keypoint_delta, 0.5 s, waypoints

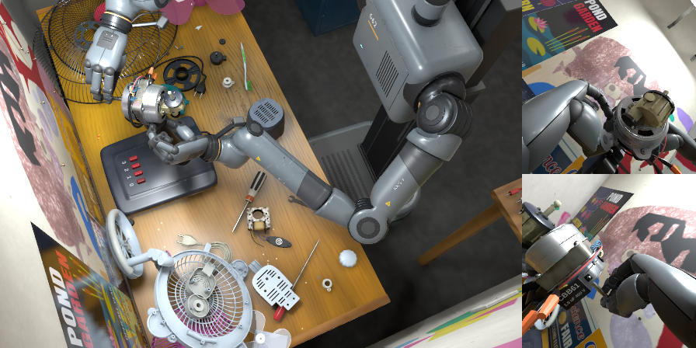R -297 985 584, -22 86 -46, -19 -50 -84, 2, tips 17 38 123, 24 57 125, 6 56 124, -14 43 56. L -205 1015 527, -81 -34 48, 36 35 86, 0, tips 18 -33 106, 25 -55 109, 6 -44 65, -13 -42 57. Base. Camera 1384, 3 93 38, 100 -4 0

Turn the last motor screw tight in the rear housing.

R500500500500498496501503504t503516494i499489495m500495498r500500500 L501499504498501498495500489t500502501i501497500m500500510r500501509
